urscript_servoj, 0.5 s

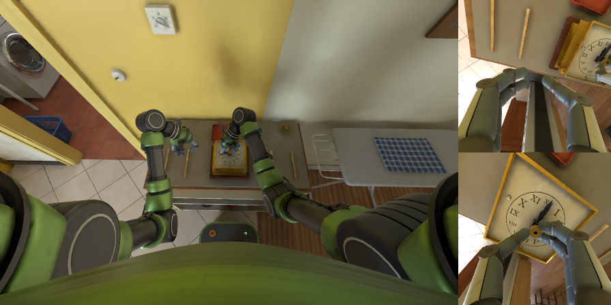R joints -19 17 84 41 -108 86, 503 -1 166, 0 0 -100, 57 -82 0, 13, tips 0 -17 145, 12 14 146, -12 13 146. L joints 6 3 119 44 -113 114, 458 189 263, 0 0 -100, 15 -99 0, 23, tips 0 21 145, 12 -20 147, -12 -20 147. Torso joints 817. Base. Head 0 63. Camera 98 1 953, 45 0 -89, 0 -100 0
servoj([-0.3353, 0.2931, 1.4734, 0.7124, -1.8909, 1.4928]) # right
rq_move(228) # right
set_thumb([0.000, -0.017, 0.145]) # right
set_index([0.012, 0.014, 0.146]) # right
set_middle([-0.012, 0.013, 0.146]) # right
servoj([0.1028, 0.0507, 2.0822, 0.7664, -1.9638, 1.9854]) # left
rq_move(208) # left
set_thumb([0.000, 0.021, 0.145]) # left
set_index([0.012, -0.020, 0.147]) # left
set_middle([-0.012, -0.020, 0.147]) # left
set_torso([0.817])
set_base([0.000, 0.000, 0.0000])
set_head([0.0008, 1.0987])

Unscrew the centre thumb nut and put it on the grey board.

servoj([-0.3903, 0.1025, 1.7248, 0.4100, -1.2557, 2.5019]) # right
rq_move(225) # right
set_thumb([0.000, -0.016, 0.146]) # right
set_index([0.012, 0.014, 0.147]) # right
set_middle([-0.012, 0.012, 0.147]) # right
servoj([0.1030, 0.0514, 2.0809, 0.7666, -1.9637, 1.9851]) # left
rq_move(207) # left
set_base([0.000, 0.000, 0.0004])
